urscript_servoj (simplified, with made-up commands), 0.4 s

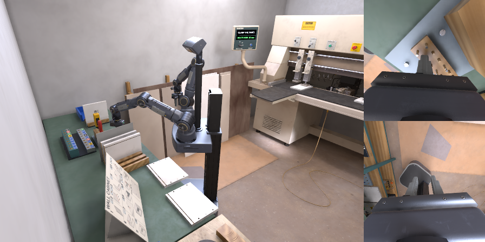R joints 24 -17 -31 133 -27 48 6, 150 -419 155, 0 0 -100, -71 -71 0, 34. L joints -21 73 -7 47 -13 66 105, 626 4 59, 2 -1 -100, 99 -17 2, 0. Torso joints 577. Base. Camera 43 1611 946, 3 -90 -43, -100 -3 -1
right: servoj([0.4169, -0.3018, -0.5352, 2.3203, -0.4736, 0.8426, 0.1062])
right: rq_move(176)
left: servoj([-0.3743, 1.2731, -0.1284, 0.8197, -0.2280, 1.1577, 1.8330])
left: rq_move(255)
set_torso([0.577])
set_base([0.000, 0.000, 0.0000])

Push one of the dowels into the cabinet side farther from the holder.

right: servoj([0.4169, -0.3030, -0.5342, 2.3199, -0.4736, 0.8443, 0.1066])
left: servoj([-0.3927, 1.2768, -0.1288, 0.7549, -0.2211, 1.2374, 1.8355])
left: rq_move(209)
